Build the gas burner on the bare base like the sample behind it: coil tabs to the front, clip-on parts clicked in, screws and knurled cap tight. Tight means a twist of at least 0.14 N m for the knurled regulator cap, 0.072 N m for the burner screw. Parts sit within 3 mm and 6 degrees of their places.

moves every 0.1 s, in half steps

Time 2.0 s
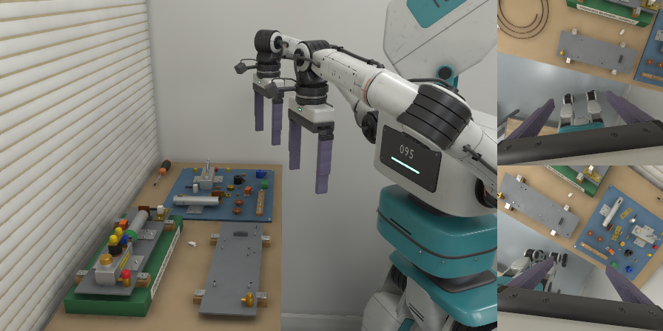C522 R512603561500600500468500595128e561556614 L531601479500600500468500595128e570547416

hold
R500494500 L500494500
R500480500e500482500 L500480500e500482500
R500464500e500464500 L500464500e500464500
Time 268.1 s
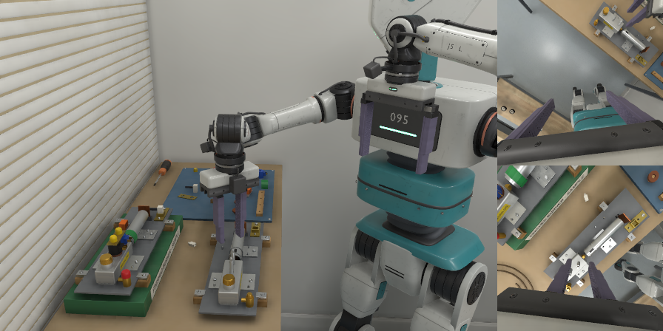C522 R488639484499600499581502559041e495594556 L575589474500600500435500576128e627536421

R505518625503442497500e477464638
R503520624503442497500e494482630
R501520624501440496500e507494625
R501520624501440496500e518494622
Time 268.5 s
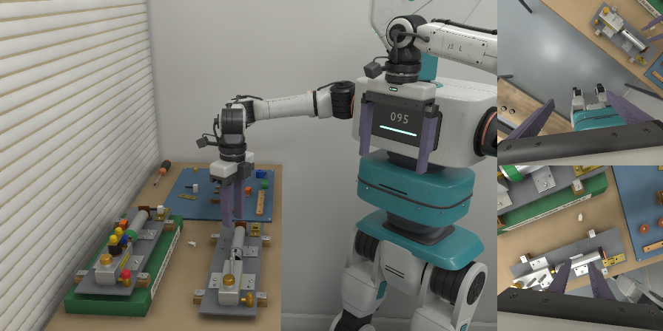C522 R488643510499600499549501587041e492590585 L575589474500600500435500576128e627535421

R502518622502440499500
R502518622502442500500
R502520622502444499500
R502524622500446498500
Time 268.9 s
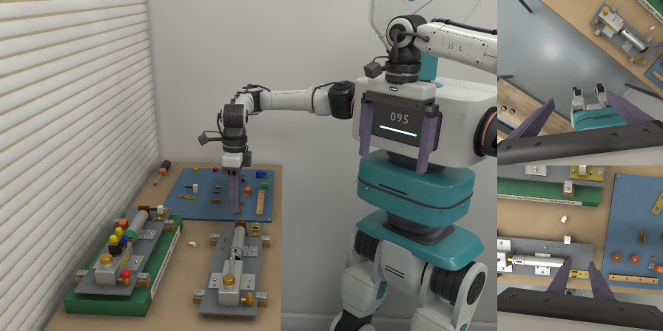C522 R489647537500600500507500600041e501586611 L575589474500600500435500576128e627535421

R501526617500450498500
R500528603502458500500
R500530584502466500500
R501532558502476499500
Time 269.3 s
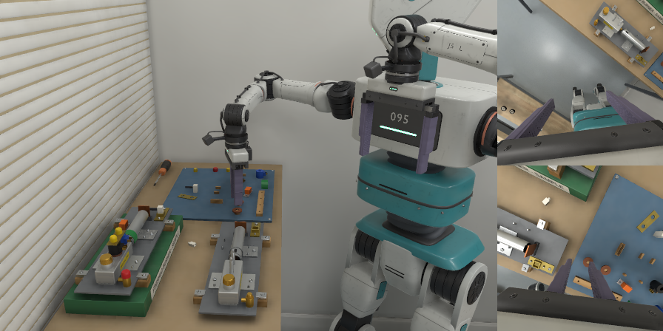C522 R489653559500600500475500597041e515578630 L575589474500600500435500576128e627535421

R500532535500484498500
R498528516500492500500
R499520504
R500510500
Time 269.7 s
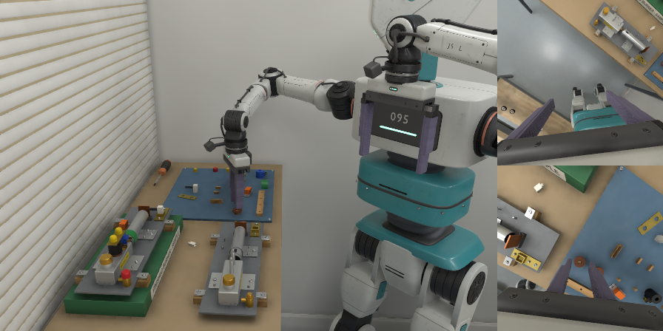C522 R489659564500600500468500595041e517577632 L575589474500600500435500576128e627535421

R500506500
hold
hold
hold
R502508499
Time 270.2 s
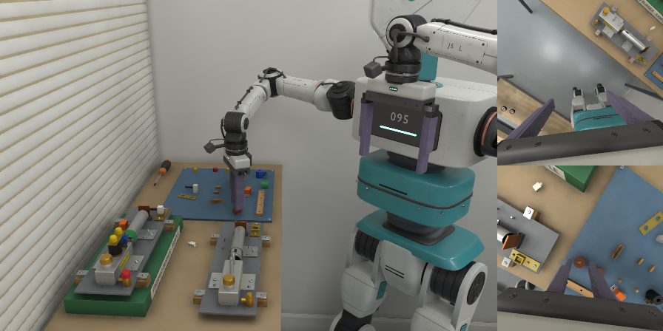C522 R489660564500600500468500595041e517577632 L575589474500600500435500576128e627535421

R502516499
R502518500
R500514500
R498510500
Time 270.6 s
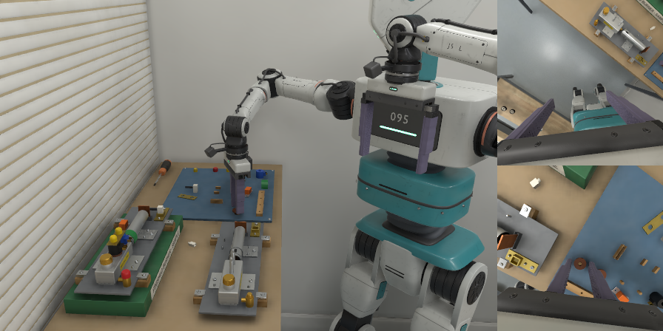C522 R489663564500600500468500595041e517578632 L575589474500600500435500576128e627535421

R498508500
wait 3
R500500500500500500460
R500500500500500500460
R500500500500500500460
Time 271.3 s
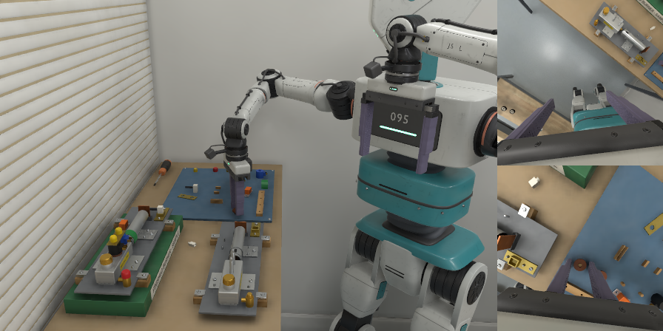C522 R489664564500600500468500595041e516578631 L575589474500600500435500576128e627535421

hold
R500500500500500500469
hold
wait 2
R502480492500496500500
